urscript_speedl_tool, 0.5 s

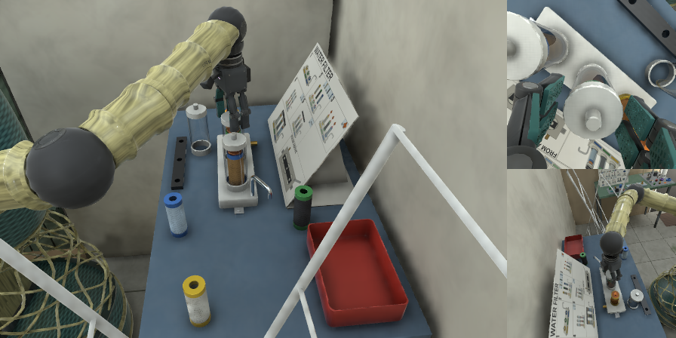R -68 539 880, 0 100 0, -47 0 88, 70. Camera 721, -2 63 78, 100 3 0

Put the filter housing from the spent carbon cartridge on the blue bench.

speedl(in_tool([0.000, 0.001, -0.001, -0.01, 0.00, 1.95]), a=5)
rq_move(97)
